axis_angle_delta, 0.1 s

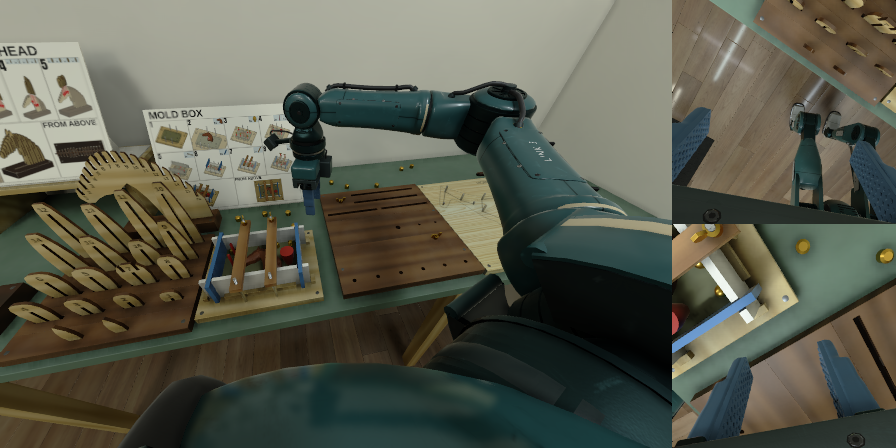R 491 -220 116, 0 -1 -100, 77 -64 1, 52. L 438 324 298, 0 0 -100, 0 -100 0, 110. Base. Head -31 43. Camera 100 -44 440, 62 -38 -68, -52 -85 0

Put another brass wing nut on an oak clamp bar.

right position: -3.5 -5.3 -0.6; rotation: 0.00 0.00 -1.00 12.5
left position: 0.0 0.0 0.0; rotation: 0.79 -0.48 0.39 0.1
base: 0.0 0.0 0.0
head: 0.1 0.0
